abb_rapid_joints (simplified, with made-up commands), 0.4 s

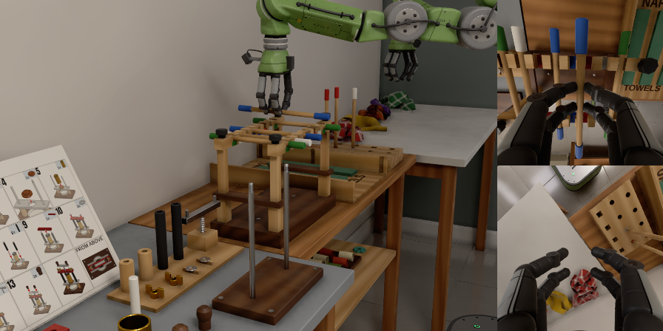R joints 21 -7 81 40 120 150 42, 504 -347 1038, 1 3 -100, 56 83 4, 33, tips 18 -25 147, 18 25 147, -18 24 146, -18 -25 147. L joints 27 33 51 20 135 130 -163, 596 451 1043, 3 -2 -100, 1 -100 3, 6, tips 18 11 146, 18 -11 146, -18 -11 146, -18 12 146. Torso joints 791. Base. Camera -85 1771 1301, 48 -84 -26, -87 -49 -2
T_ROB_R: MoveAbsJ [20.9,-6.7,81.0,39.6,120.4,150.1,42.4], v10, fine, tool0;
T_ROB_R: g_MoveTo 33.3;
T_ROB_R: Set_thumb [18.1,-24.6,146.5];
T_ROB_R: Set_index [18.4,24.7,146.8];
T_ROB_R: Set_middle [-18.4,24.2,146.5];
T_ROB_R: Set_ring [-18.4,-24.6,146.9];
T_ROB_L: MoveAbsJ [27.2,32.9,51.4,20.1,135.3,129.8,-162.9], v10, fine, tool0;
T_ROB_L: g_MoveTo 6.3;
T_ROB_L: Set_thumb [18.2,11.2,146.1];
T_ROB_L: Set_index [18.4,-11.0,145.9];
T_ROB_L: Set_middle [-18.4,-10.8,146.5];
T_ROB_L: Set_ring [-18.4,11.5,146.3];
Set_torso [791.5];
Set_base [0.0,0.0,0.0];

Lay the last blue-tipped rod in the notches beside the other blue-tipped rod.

T_ROB_R: MoveAbsJ [20.9,-6.8,81.1,39.6,120.4,150.2,42.3], v10, fine, tool0;
T_ROB_R: g_MoveTo 32.9;
T_ROB_R: Set_thumb [18.1,-25.2,146.5];
T_ROB_R: Set_index [18.4,24.9,146.6];
T_ROB_R: Set_middle [-18.4,23.4,147.0];
T_ROB_R: Set_ring [-18.4,-24.1,146.6];
T_ROB_L: MoveAbsJ [27.6,38.0,43.5,18.8,136.4,124.9,-161.2], v80, fine, tool0;
T_ROB_L: g_MoveTo 0.0;
T_ROB_L: Set_thumb [18.2,0.3,141.0];
T_ROB_L: Set_index [18.4,5.0,138.9];
T_ROB_L: Set_middle [-18.4,7.3,138.3];
T_ROB_L: Set_ring [-18.4,-6.6,138.0];
Set_base [-0.1,0.0,0.0];
